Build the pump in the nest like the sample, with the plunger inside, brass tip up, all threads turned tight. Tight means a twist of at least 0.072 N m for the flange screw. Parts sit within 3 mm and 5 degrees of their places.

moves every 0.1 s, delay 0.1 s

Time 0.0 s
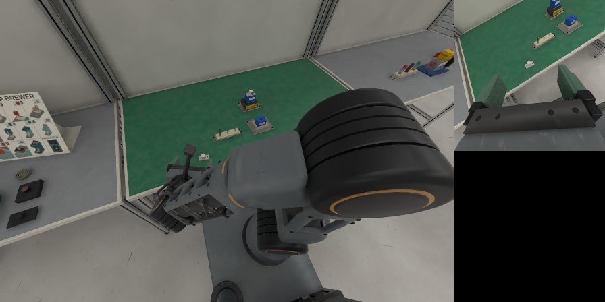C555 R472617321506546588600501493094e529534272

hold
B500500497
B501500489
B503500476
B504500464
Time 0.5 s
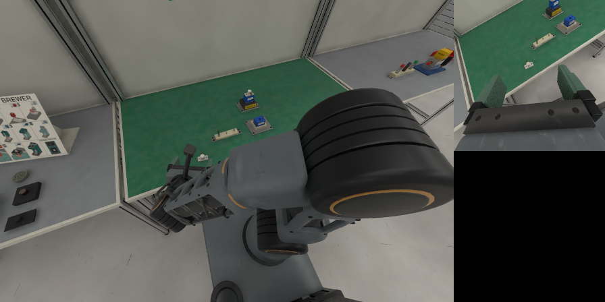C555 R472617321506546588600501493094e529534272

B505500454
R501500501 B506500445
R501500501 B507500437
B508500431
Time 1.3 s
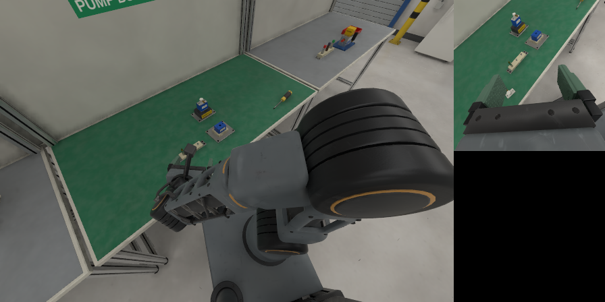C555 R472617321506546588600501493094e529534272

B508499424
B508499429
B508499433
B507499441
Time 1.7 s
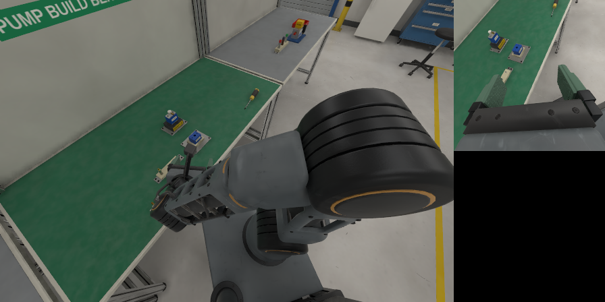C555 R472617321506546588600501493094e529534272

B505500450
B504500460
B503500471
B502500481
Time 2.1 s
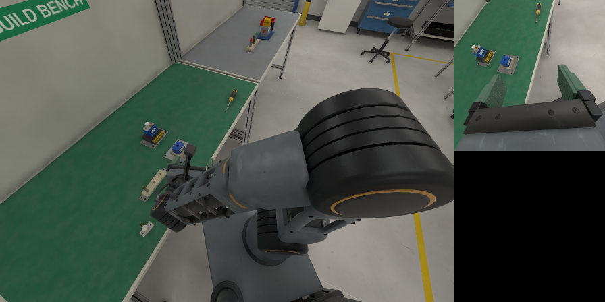C555 R472617321506546588600501493094e529534272

hold
R499500499
hold
hold
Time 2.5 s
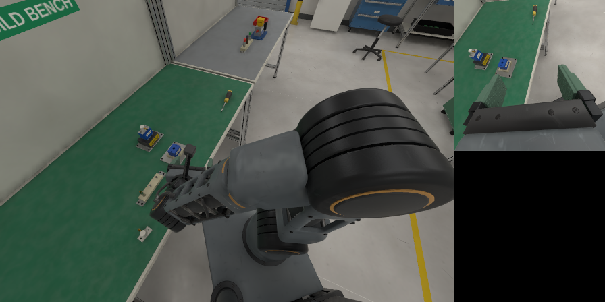C555 R472617321506546588600501493094e529534272

hold
R496506498496504504460
R491514496491509509460
R483523493485514514460
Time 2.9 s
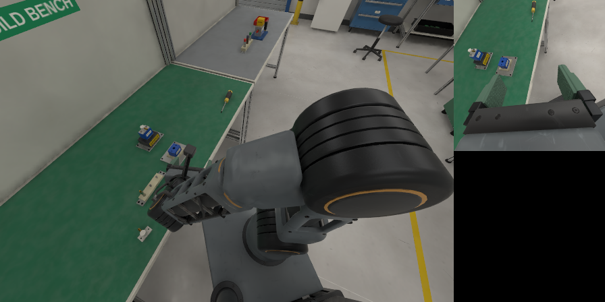C555 R471619320508550586599505488094e528534272

R477529490481519518500
R471531488479522521500
R466531487479525524460
R462529487480527525460
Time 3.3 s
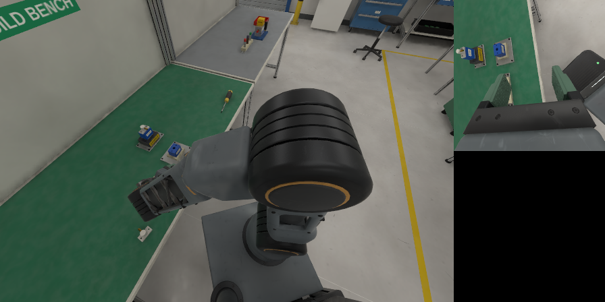C555 R460631316512575565586524456071e517535274

R457527488480528525467
R452525490480530525500
R448522493481532526500
R446519498482532526500
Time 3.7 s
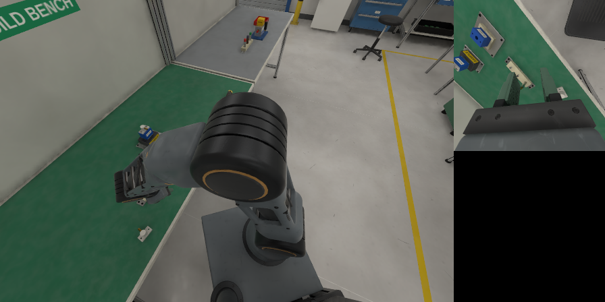C555 R440643311502593536546530417035e503540278

R446516502483533526500
R446512507484533525500
R449510511485532523500
R460512512488525518500
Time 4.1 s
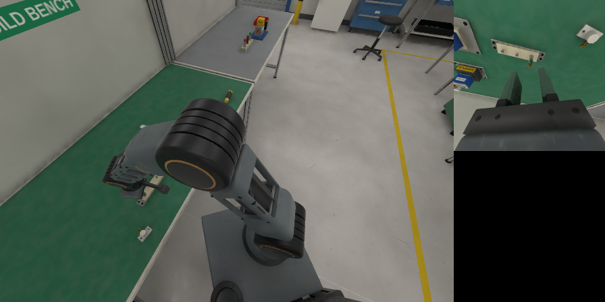C555 R417649312479596516490514401033e491546284

R473515510492517512500
R486517506496510507500
R495517502
R499511500500500501500
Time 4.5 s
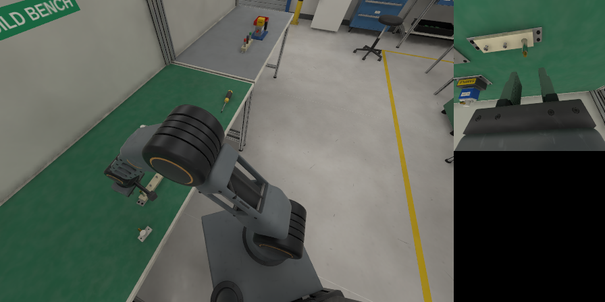C555 R406657316467594512467500406033e482554289

hold
R501501500
hold
hold
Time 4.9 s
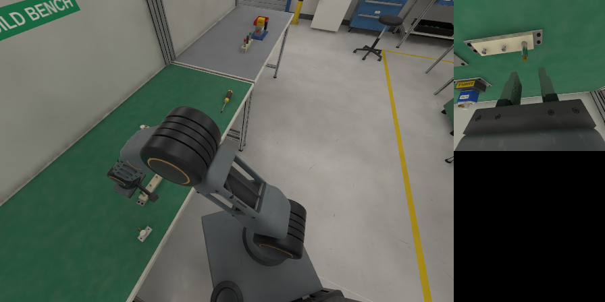C555 R406658316466593512467500406033e482554290

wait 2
R500507501
R500514503500501500500
R500518504
R500519503
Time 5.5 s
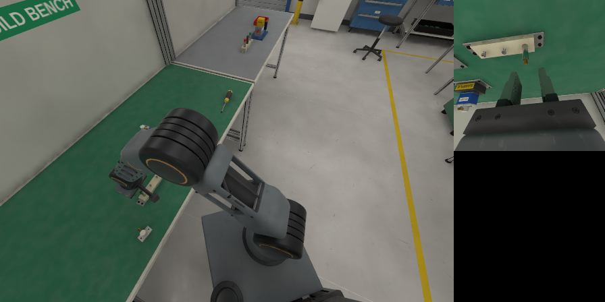C555 R406661316467594512466500406033e480556290

R500517501
R500514500
R501508500
hold
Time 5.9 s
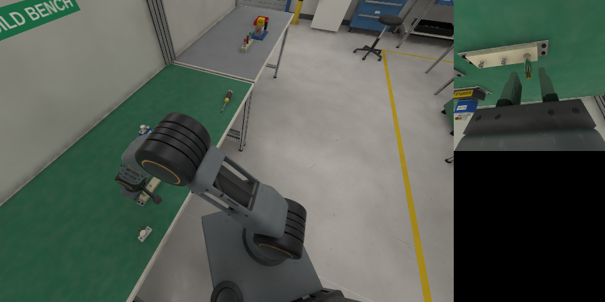C555 R406669317467594512466500406033e477560292

hold
R500499500500500501466
hold
hold
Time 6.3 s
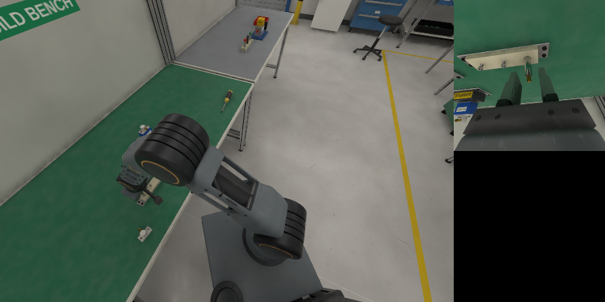C555 R406669317466593512466500406033e477560292

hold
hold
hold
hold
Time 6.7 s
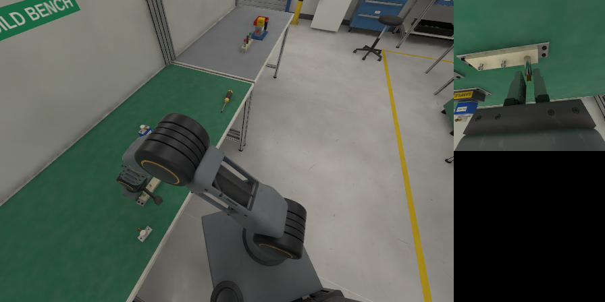C555 R406669317466593512466500406012e477560292

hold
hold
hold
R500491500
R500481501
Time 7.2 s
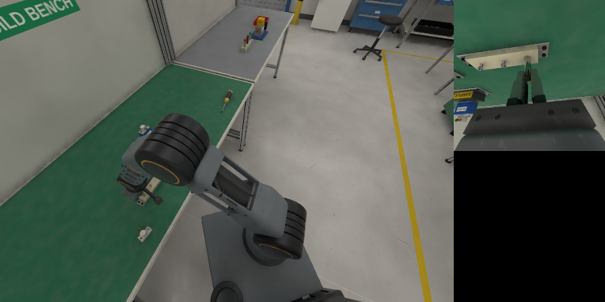C555 R407669317466593512466500406010e477560292

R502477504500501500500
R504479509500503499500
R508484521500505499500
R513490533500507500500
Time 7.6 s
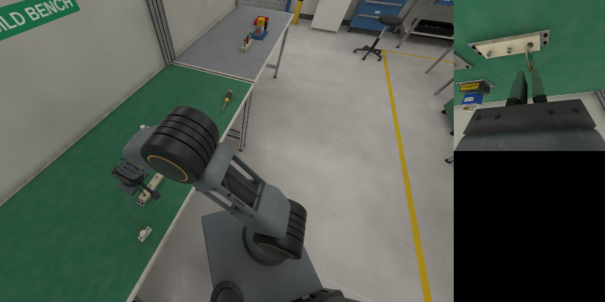C555 R408659322467593514462500407005e482555292

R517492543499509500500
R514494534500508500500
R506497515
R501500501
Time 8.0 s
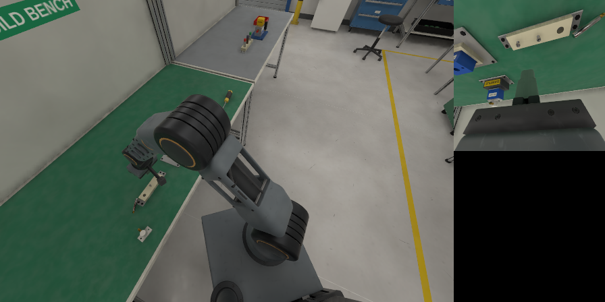C555 R413656335468593516453500412000e485554297

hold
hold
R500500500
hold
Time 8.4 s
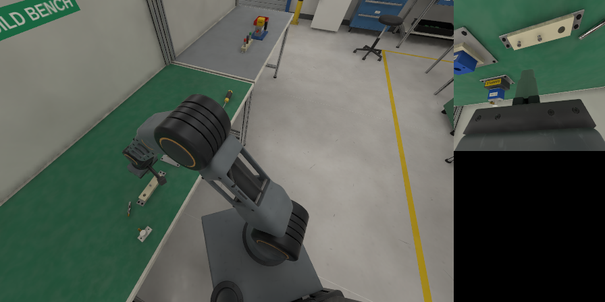C555 R413657335468593517453500412000e485554297

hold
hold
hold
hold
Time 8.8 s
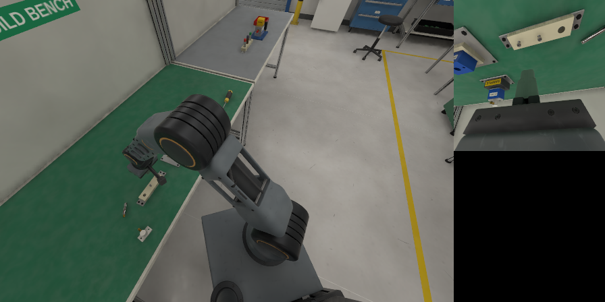C555 R413657335468593517453500412000e485554297

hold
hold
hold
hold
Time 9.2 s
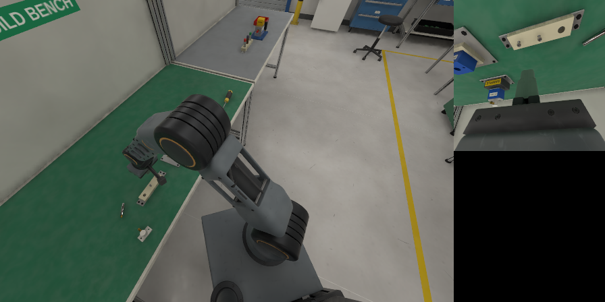C555 R413657335468593517453500412000e485554297

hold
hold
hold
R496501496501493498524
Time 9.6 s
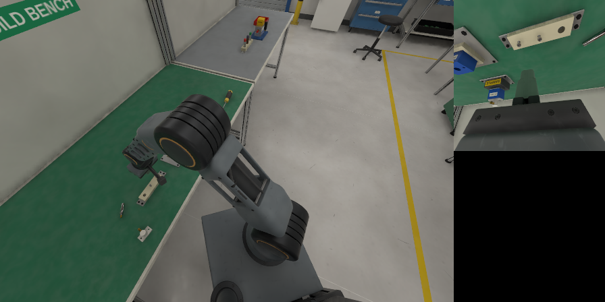C555 R413657335468593517453500412000e485554297

R491504491503484495500
R486506485505473493500
R482508480506465491500
R481509476507460490500
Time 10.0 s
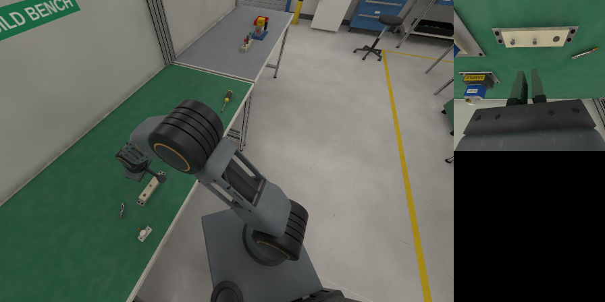C555 R409658330472595513482508402015e482556296

R481509475506457490500
R481509473506456490500
R482510473505457491500
R484510471504456492500
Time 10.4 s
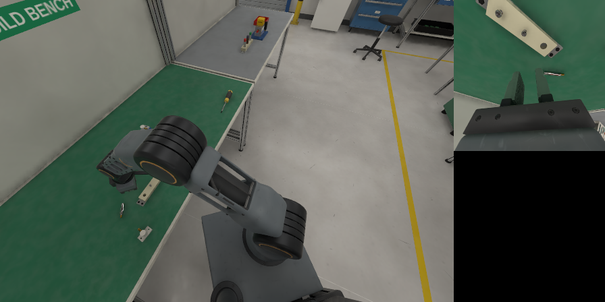C555 R400663318481598507546515413024e475562293

R486509471503456492500
R487509470503455492500
R487509470502456493500
R489509471501458493500
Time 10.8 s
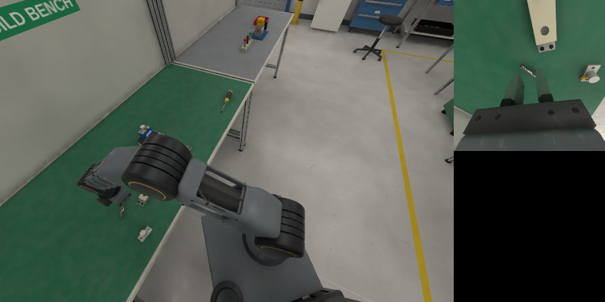C555 R394667305491600502592510462024e468569289

R492509472500460494500
R494509477500468495500
R496510484500478497500
R498513492500488498500
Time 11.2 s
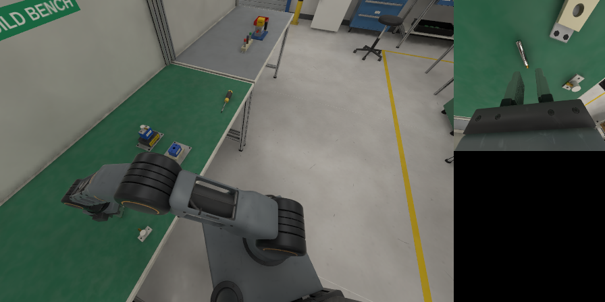C555 R391671294499600500599501514024e463576284

R499514497500495499500
R500510499
hold
hold
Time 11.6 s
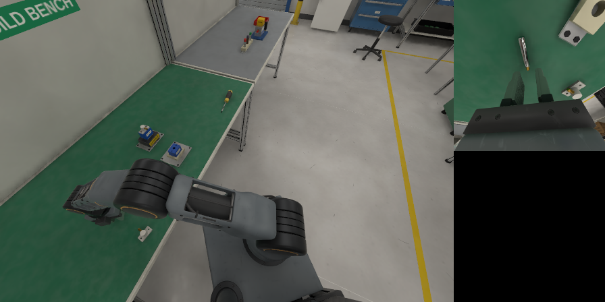C555 R391676293500600500598500521024e461580283

R500500500
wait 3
R499506501
R498511501499501501500
R499513501
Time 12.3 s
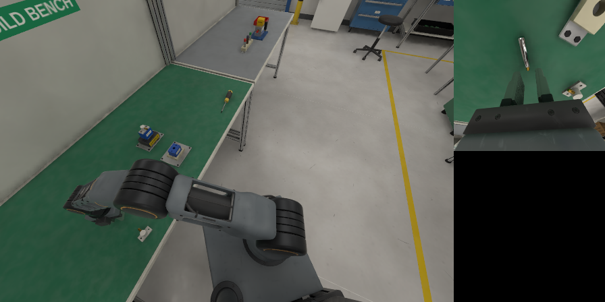C555 R390677293500600500598500521024e460581283

R500511500
R500510500
R499508500
R500505500
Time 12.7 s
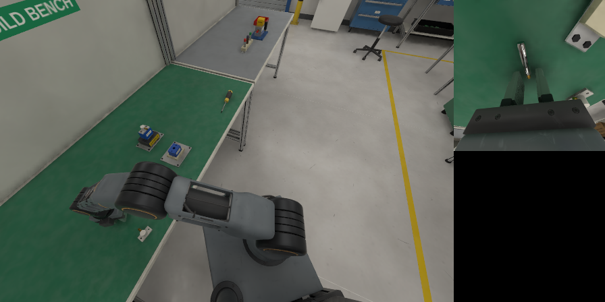C555 R390682293499600499598501520024e459584283

hold
R501500500500500500476
hold
hold
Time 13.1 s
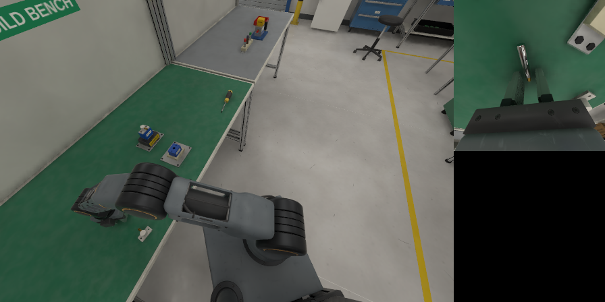C555 R390683293499600499598501520024e459585283

hold
hold
hold
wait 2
R500491500
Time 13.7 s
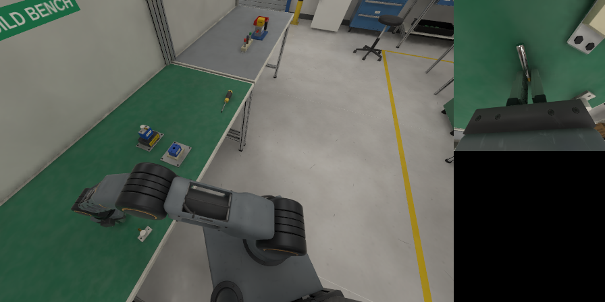C555 R390683293499600499598501520011e459584283

R500482502500501499500
R503480508498503499500
R506484515496506498500
R511490527492510497500
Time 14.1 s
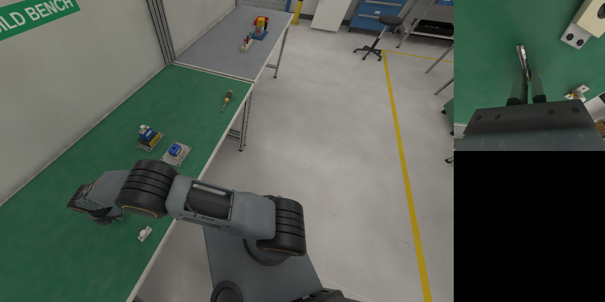C555 R390677294500600498598500518011e460581284

R515494537488514496500
R519495544486516496500
R520493545484517496500
R521490544483517498500
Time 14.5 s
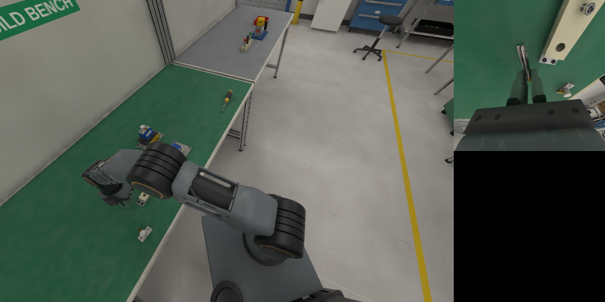C555 R398673312504598479600495496011e465581300

R521488544483516500500
R522486543483516502500
R522484543482516504500
R522483543482515506500
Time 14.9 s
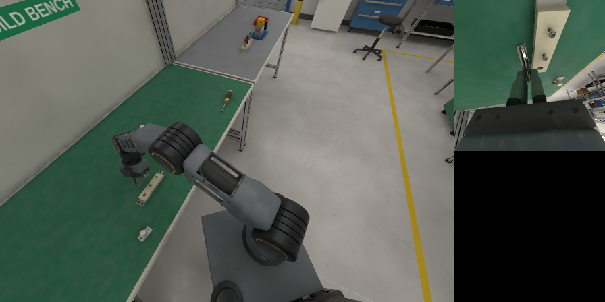C555 R406669328497590457597492476011e470582311

R522482541484513507500
R522480540485513508500
R523479541486513510500
R524479539487512511500
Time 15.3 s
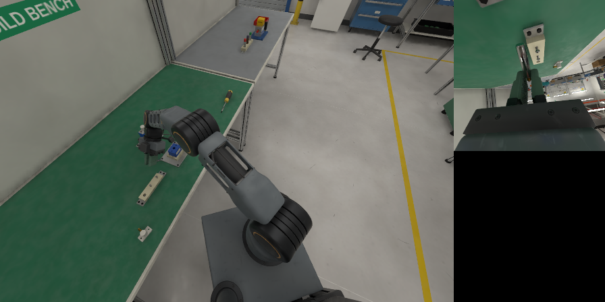C555 R417659349473573437589494456011e483585327

R523480535489510510500
R518486527492508509500
R514494519495506507500
R508504511497503504500
